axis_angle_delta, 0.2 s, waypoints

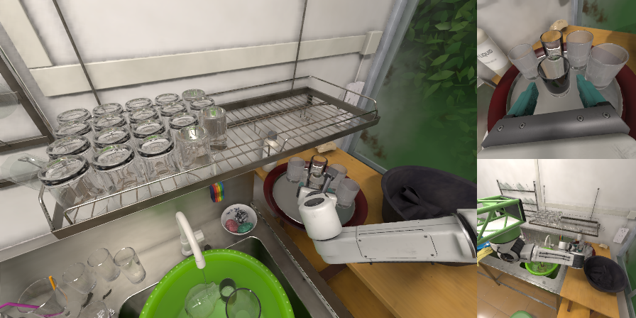R 911 -190 522, 71 -51 -48, -58 -81 0, 76. Base. Head -15 38. Camera 526 172 1015, 76 -21 -62, -26 -97 0

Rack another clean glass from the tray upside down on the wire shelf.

position: 1.6 -1.1 -0.9; rotation: -0.11 -0.25 0.96 0.1
base: 0.0 0.0 0.0
